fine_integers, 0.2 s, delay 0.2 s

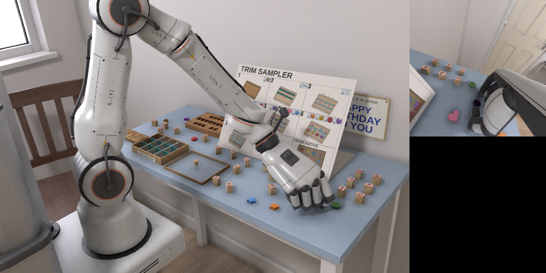R 477 -287 3, 24 -7 -97, -17 -99 3, 15, tips 25 41 154, 25 93 156, 9 61 105, -14 57 94, -30 55 84. Base. Camera -289 -693 623, 63 64 -43, 68 -73 -8
47664,-28698,279,30582,-2508,3840,1508,2480,4060,15415,2472,9257,15624,914,6140,10509,-1408,5736,9374,-2993,5531,8447,0,0,0

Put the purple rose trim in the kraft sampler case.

47641,-28665,-358,30567,-2507,3860,1556,2485,4064,15415,2471,9246,15616,913,6145,10526,-1415,5748,9377,-2948,5522,8444,24,15,-3
